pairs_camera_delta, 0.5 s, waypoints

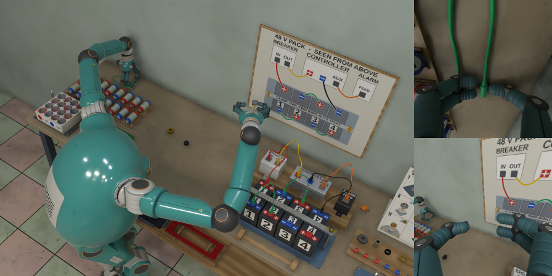R 174 -132 1772, 9 -54 84, 99 12 -3, 42, tips 0 -30 130, 12 29 130, -12 29 131. L -403 -292 2448, 7 81 58, 53 -52 67, 17, tips 0 17 129, 12 -17 130, -12 -17 130. Base. Camera 1603, 5 -68 -73

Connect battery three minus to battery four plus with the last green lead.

R: position x=+0 y=+0 z=+0 thumb thumb_x=+0 thumb_y=+0 thumb_z=+0 index index_x=+0 index_y=+0 index_z=+0 middle middle_x=+0 middle_y=+0 middle_z=+0 | L: position x=+0 y=+1 z=+1 rotation rx=-0.1 ry=+0.0 rz=+0.0 grip=-13 thumb thumb_x=+0 thumb_y=-5 thumb_z=+1 index index_x=+0 index_y=+7 index_z=+0 middle middle_x=+0 middle_y=+6 middle_z=+0 | base forward=+0 left=+0 turn_left=+0.0
